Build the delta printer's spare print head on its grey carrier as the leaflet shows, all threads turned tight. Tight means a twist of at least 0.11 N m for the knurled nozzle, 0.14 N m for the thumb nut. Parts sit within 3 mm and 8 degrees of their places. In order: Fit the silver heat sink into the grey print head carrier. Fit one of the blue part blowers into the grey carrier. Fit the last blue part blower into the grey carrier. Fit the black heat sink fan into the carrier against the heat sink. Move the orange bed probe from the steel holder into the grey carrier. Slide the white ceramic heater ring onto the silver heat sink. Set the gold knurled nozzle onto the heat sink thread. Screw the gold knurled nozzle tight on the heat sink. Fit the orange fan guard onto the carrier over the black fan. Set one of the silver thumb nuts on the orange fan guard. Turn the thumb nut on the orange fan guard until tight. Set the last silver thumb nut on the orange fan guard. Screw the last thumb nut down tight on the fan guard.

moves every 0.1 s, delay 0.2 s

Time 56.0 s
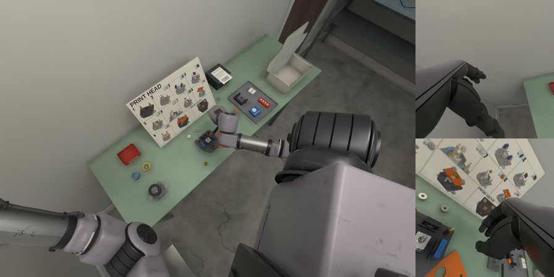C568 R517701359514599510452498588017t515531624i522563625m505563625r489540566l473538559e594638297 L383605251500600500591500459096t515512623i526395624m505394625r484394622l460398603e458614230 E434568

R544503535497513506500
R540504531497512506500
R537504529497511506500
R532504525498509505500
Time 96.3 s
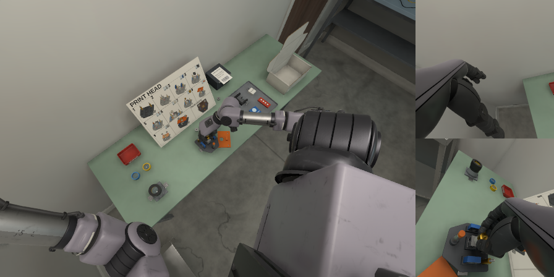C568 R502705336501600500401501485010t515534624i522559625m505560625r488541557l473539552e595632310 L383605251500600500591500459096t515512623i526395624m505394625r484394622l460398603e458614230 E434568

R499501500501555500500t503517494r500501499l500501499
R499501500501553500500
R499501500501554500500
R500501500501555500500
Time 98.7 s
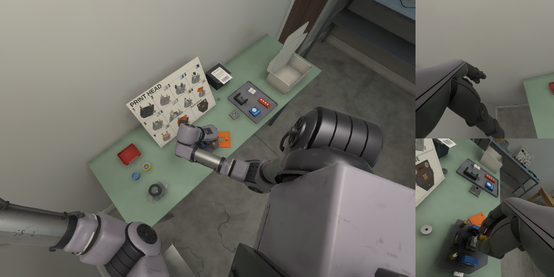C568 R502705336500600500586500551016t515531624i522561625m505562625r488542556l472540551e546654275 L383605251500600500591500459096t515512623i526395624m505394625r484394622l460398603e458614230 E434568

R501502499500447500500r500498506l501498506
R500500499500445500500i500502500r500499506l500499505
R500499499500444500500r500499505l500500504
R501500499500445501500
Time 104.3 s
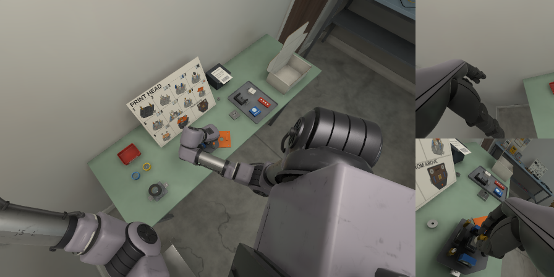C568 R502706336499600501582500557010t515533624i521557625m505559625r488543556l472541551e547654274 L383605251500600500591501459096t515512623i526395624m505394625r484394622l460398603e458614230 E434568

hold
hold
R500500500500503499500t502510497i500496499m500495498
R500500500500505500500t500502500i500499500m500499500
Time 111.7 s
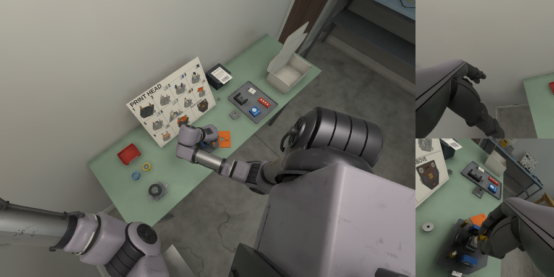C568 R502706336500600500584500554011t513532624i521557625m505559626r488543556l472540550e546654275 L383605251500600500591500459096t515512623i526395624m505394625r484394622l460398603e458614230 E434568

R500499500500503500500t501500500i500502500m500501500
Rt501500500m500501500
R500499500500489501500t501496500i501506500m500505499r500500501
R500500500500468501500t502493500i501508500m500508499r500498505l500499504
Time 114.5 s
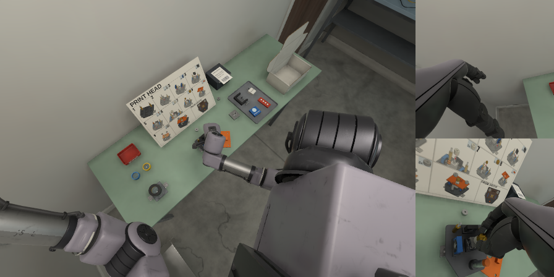C568 R502705336500600500490500600010t515533624i521558625m505558625r489540563l473538557e572650267 L383605251500600500591500459096t515512623i526395624m505394625r484394622l460398603e458614230 E434568

R500502500500511500500l500500498
R500502500500516500500r500500497l500500498
R500502499500518500500t503524491i499488496m500487494r500501497l500501498
R500502499500518500500t504527489i499487495m500485493l500501498
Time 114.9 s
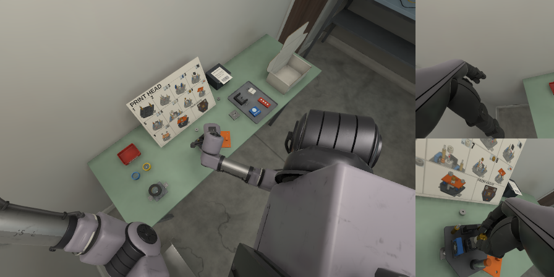C568 R502706336500600500504500600010t514533624i521558625m505558625r489540560l473538555e569651266 L383605251500600500591500459096t515512623i526395624m505394625r484394622l460398603e458614230 E434568

R500502500500518500500t505529487i499486494m500484492r500501498l500501498
R501502500499518500500t506529487r500501498l500501498
R501501499499519500500
R500501499500518500500t509529488r500501499l500501499
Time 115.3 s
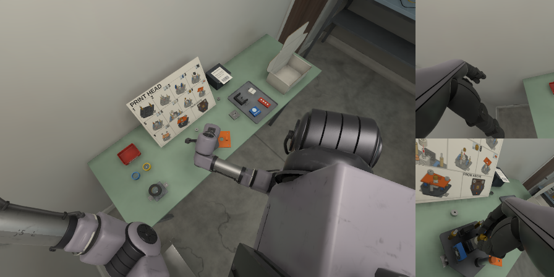C568 R501706336499600500530500595009t511534624i521557625m505558625r488541557l473539552e562653267 L383605251500600500591500459096t515512623i526395624m505394625r484394622l460398603e458614230 E434568

R500501499500518499500
R501501500499518499500
R501501500499519500500
R501501499500519500500t511529487i499489495m500483491r500501500
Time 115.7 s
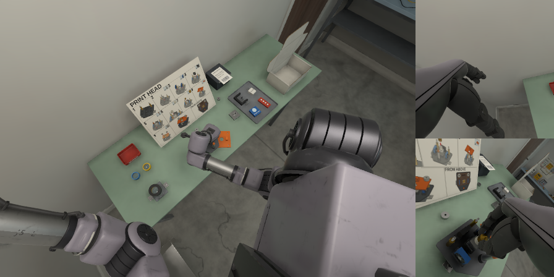C568 R501706336500600500554500584008t510534624i521556624m505558625r488542556l472540551e555653269 L383605251500600500591500459096t515512623i526395624m505394625r484394622l460398603e458614230 E434568

R500501499500518500500
R500501499499514500500
hold
hold
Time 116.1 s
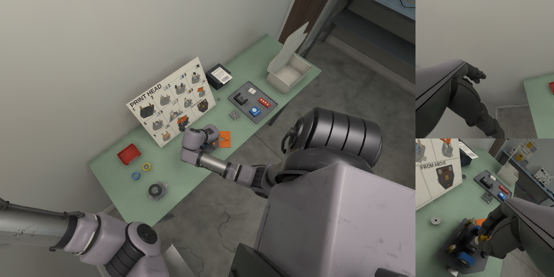C568 R502706336499600500574500568008t511534624i521556624m505558625r488543556l472540551e550654272 L383605251500600500591500459096t515512623i526395624m505394625r484394622l460398603e458614230 E434568

R500501499500500500500t509523492i499491497m500487494
R500501500500499500500t503508498i500497499m500495498
R500501499500497500500t500499500i500501500m500501500
R500500499500496500500
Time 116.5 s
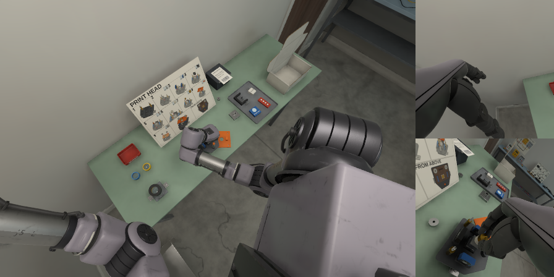C568 R502706336500600500574500568009t511533624i521556624m505559625r488543556l472540551e550654272 L383605251500600500591500459096t515512623i526395624m505394625r484394622l460398603e458614230 E434568

R501499499t501500500i500501500
R501497500500499500500t501500500i500501500m500501500
R501492501500499500500t501498500i500503500m500503500
R503486501500498500500t502495499i501509500m500508499r500499503l500499502
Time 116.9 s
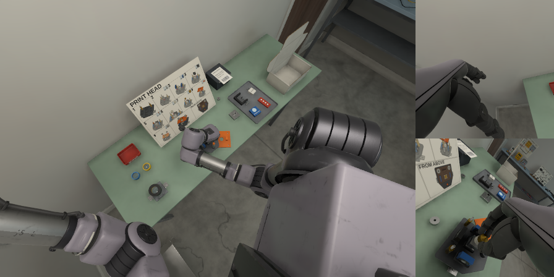C568 R502705336500600500571500570013t511531624i521558624m505560626r488543556l472540551e551654271 L383605251500600500591500459096t515512623i526395624m505394625r484394622l460398603e458614230 E434568

R509483502500493500500t503493500i501511501m500508500r500498506l500499504
R517484504500487500500t503496500i501507501m500505500r500497507l500499504
R528493507500480500500i500502501r500498506l500499505
R536503509500474500500m500499500r500499504l500499504
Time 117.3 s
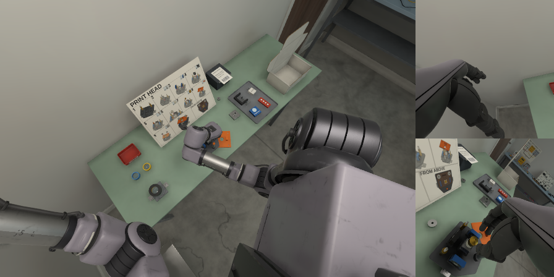C568 R506699337500600500563500578028t514525624i522568625m505569625r489541561l473539555e557653271 L383605251500600500591500459096t515512623i526395624m505394625r484394622l460398603e458614230 E434568

R541514509500471500500l500499503
R539520508500471500500
R536523507500474500500r500500501l500500501
R529524506500479501500
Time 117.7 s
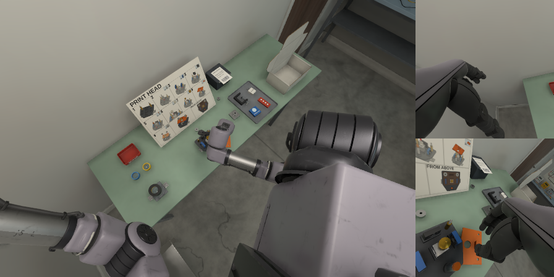C568 R522704340501600499526500597028t514525624i522568626m505568625r489540565l473538559e585646274 L383605251500600500591500459096t515512623i526395624m505394625r484394622l460398603e458614230 E434568

R521524505500484501500
R515522503500489501500
R507513501
hold
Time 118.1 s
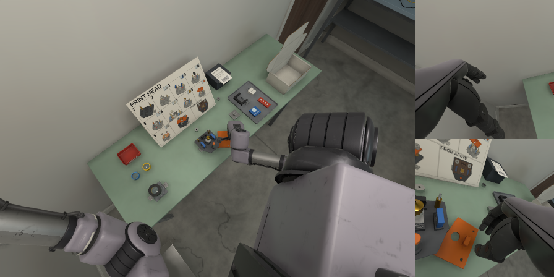C568 R532714342500600499501501600028t514525624i522568626m505568625r489540566l473538559e599639279 L383605251500600500591500459096t515512623i526395624m505394625r484394622l460398603e458614230 E434568

hold
hold
R496507500t501498501i500503500m500503500
R492513500
R490515500
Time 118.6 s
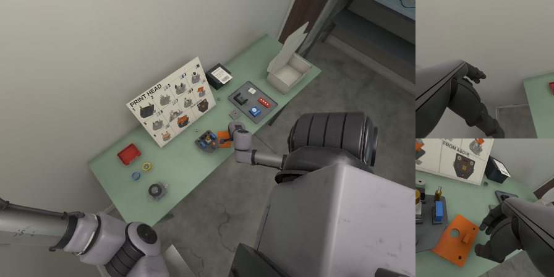C568 R533715342500600499500501600028t514525624i522568626m505568625r489540566l473538559e598639278 L384605251500600500591500459096t515512623i526395624m505394625r484394622l460398603e458614230 E434568

R492514500
R494512499
R495511499
R496508500
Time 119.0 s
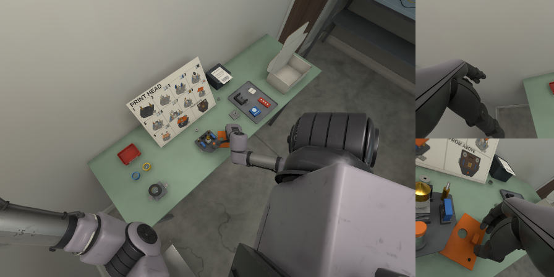C568 R529721342500600499500501600033t515523625i523571626m505571625r489540566l473538559e593643277 L384605251500600500591500459096t515512623i526395624m505394625r484394622l460398603e458614230 E434568

R496506500501500500500
hold
hold
hold
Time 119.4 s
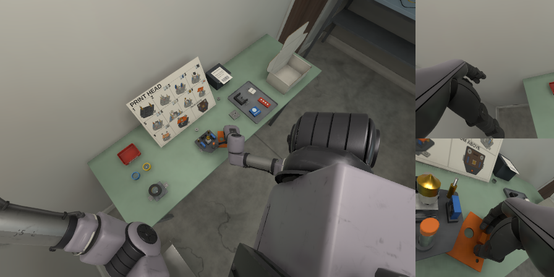C568 R527725342500600500500500600032t515523625i523571626m505571625r489540566l473538559e590644276 L383605251500600500591500459096t515512623i526395624m505394625r484394622l460398603e458614230 E434568

Rt500504500i500497500m500498500
Rt500507500i499494500m500495500
Rm500495500
Rt500506500i499494500m500495500
Rt500506500i499494500m500495500
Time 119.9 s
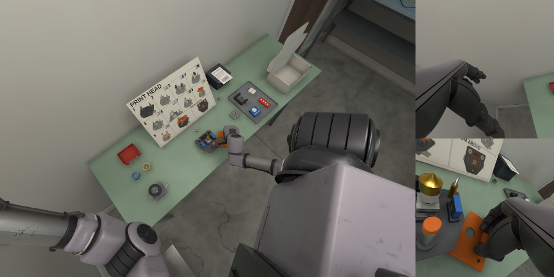C568 R527725342500600500500500600025t515527625i522567626m505567625r489540566l473538559e590644276 L383605251500600500591500459096t515512623i526395624m505394625r484394622l460398603e458614230 E434568

Rt500506500i499494500m500495500
Rt500504498i500498499m500499499
Rt500509497i500496498m500497498r500500499l500500499
Rt501513495i500495497m500495497r500500497l500500497
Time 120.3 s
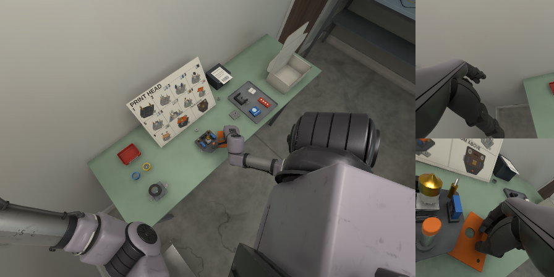C568 R527724342500600500500500600018t515530626i522562626m505564626r489540566l473538559e590644276 L383605251500600500591500459096t515512623i526395624m505394625r484394622l460398603e458614230 E434568

Ri500494498
Rm500494498r500500497
R500496500i500497500m500492498r500500497l500500498
R500493500t500509498l500500498
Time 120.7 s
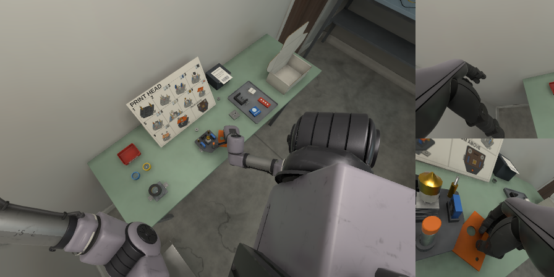C568 R527725342500600500500500600014t516533624i522560624m505565625r489540563l473538557e590644276 L383605251500600500591500459096t515512623i526395624m505394625r484394622l460398603e458614230 E434568

R503494499m500492497r500500497l500500498
R506496497r500501497l500501498
R507498495
R506499496t500510497r500501498l500501498
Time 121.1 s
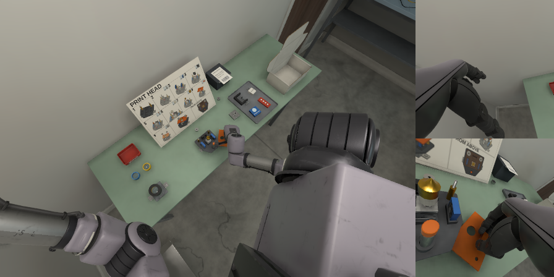C568 R528722342500600500500500600014t516533624i522559625m505564626r489540560l473538554e592643276 L383605251500600500591500459096t515512623i526395624m505394625r484394622l460398603e458614230 E434568

R504497497
R501492499
R500487500i500499499r500501499l500501498
R500485500
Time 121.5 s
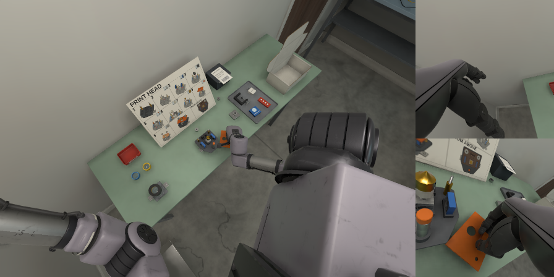C568 R530721340500600500500500600013t516533624i521559625m505564625r488541557l473539552e595641275 L383605251500600500591500459096t515512623i526395624m505394625r484394622l460398603e458614230 E434568

R500490500
R500496500
hold
hold
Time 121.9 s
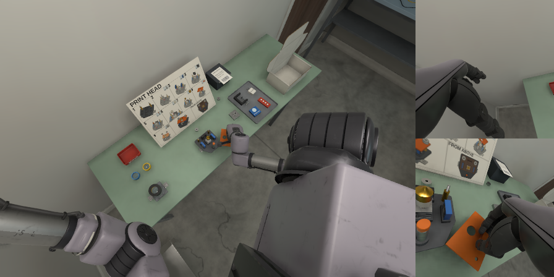C568 R530716340500600500500500600014t516533624i522559624m505564625r488542556l472540551e596640275 L383605251500600500591500459096t515512623i526395624m505394625r484394622l460398603e458614230 E434568

R499488500500498500500
R497475500500494500500
R494468501500486499500
R490466501500477499500
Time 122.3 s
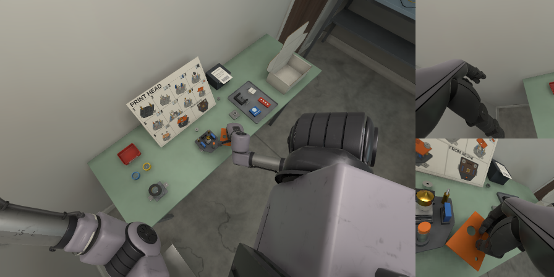C568 R530711340500600500496500600014t516533624i522559624m505564625r488542556l472540551e599639276 L383605251500600500591500459096t515512623i526395624m505394625r484394622l460398603e458614230 E434568

R485470501500467500500
R482476500500460501500
R480482500500456501500t499510497r500501499
R479487501500454500500
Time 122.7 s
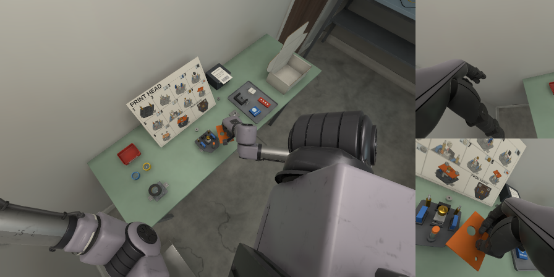C568 R524698340500600501452500588014t516533624i522559624m505564625r488542556l472540551e609629289 L383605251500600500591500459096t515512623i526395624m505394625r484394622l460398603e458614230 E434568

R479491501499453500500
R479495500499453501500
R480498501500456501500
R481500501500459501500
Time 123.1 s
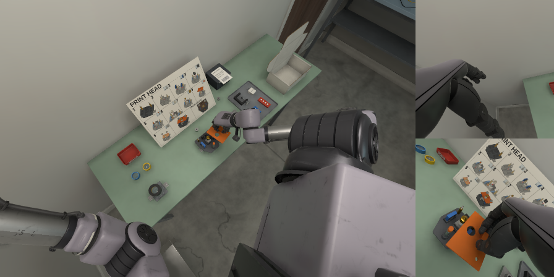C568 R515694340500600501406500535014t515533624i522559624m505564625r488543556l472540551e611616313 L384605251500600500591500459096t515512623i526395624m505394625r484394622l460398603e458614230 E434568

R481501502499460500500
R482502502499461500500
R481503501499460500500
R481505501499461500500i500499500m500491496
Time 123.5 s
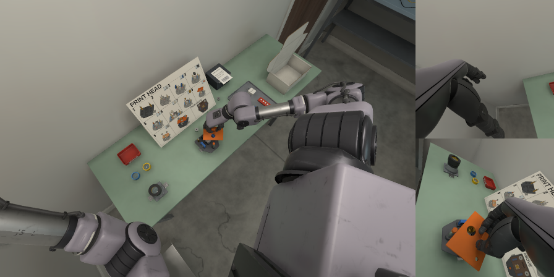C568 R507695341500600501403500475014t515533624i522559624m505564625r488543555l472540551e601612329 L383605251500600500591500459096t515512623i526395624m505394625r484394622l460398603e458614230 E434568

R481507500498463501500
R485508499498470501500
R490507499499479500500
R495504500500490499500
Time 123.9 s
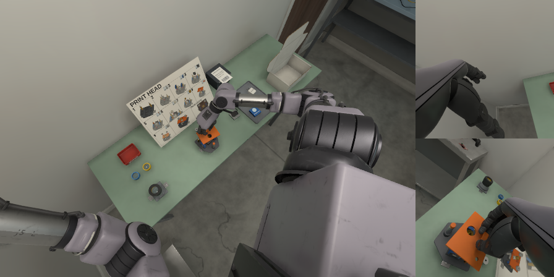C568 R499697341498600499430498429014t515533624i522559625m505564625r488543555l472540551e585627327 L383605251500600500591500459096t515512623i526395624m505394625r484394622l460398603e458614230 E434568

R498501501500497499500
hold
hold
R500502500499501500500
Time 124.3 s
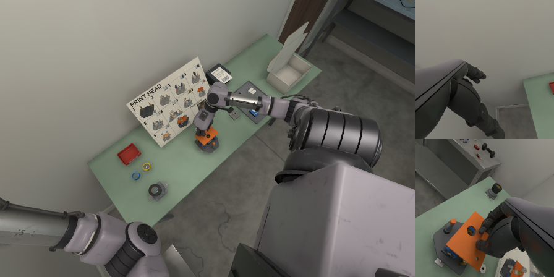C568 R498698341499600499437499423014t515533624i522559625m505564625r488543555l472540551e581630326 L384605251500600500591500459096t515512623i526395624m505394625r484394622l460398603e458614230 E434568

R500505500
R500506500
R500506500
R500506500
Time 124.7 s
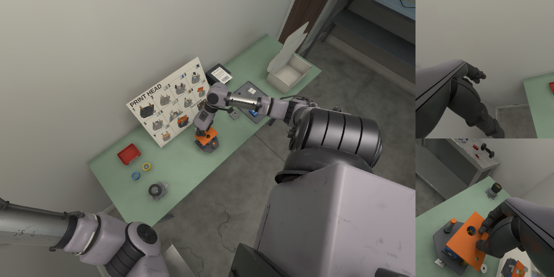C568 R498700341499600498436498423014t515533624i522559625m505564625r488543555l472540551e580631325 L383605251500600500591500459096t515512623i526395624m505394625r484394622l460398603e458614230 E434568

R500507500
R500508500
R500508500
R500507500
